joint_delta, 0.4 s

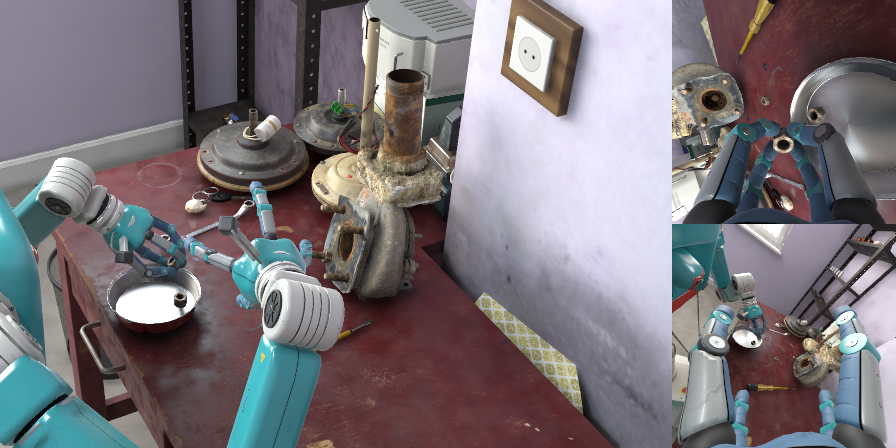R joints 32 54 22 117 -57 85 -102, 372 -269 377, 16 94 -29, 96 -23 -19, 126, tips 0 -73 123, 72 0 123, 0 72 123, -72 0 123. L joints 23 12 -38 136 3 -101 80, 401 69 95, 66 -28 -70, -71 -54 -45, 16, tips 0 14 123, 15 0 123, 0 -15 123, -15 0 122. Torso joints 370. Camera -99 -1242 1227, 41 68 -60, 87 -49 5

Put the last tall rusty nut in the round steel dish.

R501501500500500500501500 L491516453523501458475485t500487493i483503491m500516492r515503492
